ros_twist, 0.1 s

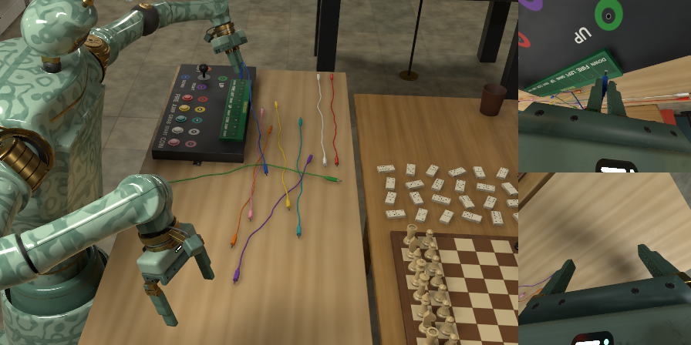R 484 -444 1002, 32 -13 -94, -39 -92 -1, 110. L 446 686 854, 38 -36 -85, 69 72 1, 10. Base. Camera 663 -1176 1840, -6 79 -60, 100 8 1

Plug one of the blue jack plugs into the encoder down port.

right_twist: {linear: {x: 0.000, y: 0.000, z: 0.000}, angular: {x: 0.00, y: 0.00, z: 0.00}}
right_gripper: {position: 0.110}
left_twist: {linear: {x: -0.001, y: 0.004, z: -0.018}, angular: {x: 0.00, y: 0.00, z: 0.00}}
left_gripper: {position: 0.000}
cmd_vel: {linear: {x: 0.000, y: 0.000}, angular: {z: 0.00}}
